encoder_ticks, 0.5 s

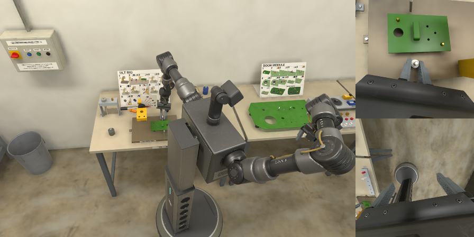R joints -23 147 57 110 -84 53 153, 409 -285 492, 0 0 -100, 0 -100 0, 110. L joints 23 107 -104 105 -30 27 -40, -16 572 39, -27 -46 -85, -86 51 0, 18. Torso joints 756. Base. Camera -437 -649 1341, 29 64 -71, 92 -39 3
1784,3716,2699,3302,1097,2646,3793,110,2309,3270,868,3246,1708,2352,1591,18,756,0,0,2048

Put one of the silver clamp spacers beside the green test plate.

1784,3717,2699,3301,1097,2646,3793,110,2309,3270,868,3246,1708,2352,1591,29,756,0,0,2048
